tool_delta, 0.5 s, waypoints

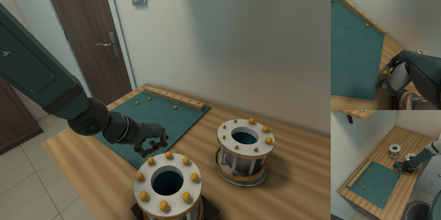R -79 381 339, 3 100 2, 86 -4 51, 3, tips 18 33 106, 19 58 108, 7 44 69. Base. Camera 425, -7 57 82, 99 13 0

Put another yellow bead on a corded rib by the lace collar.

R417661408500499515498t500501499i500497499m500500500 B500500500
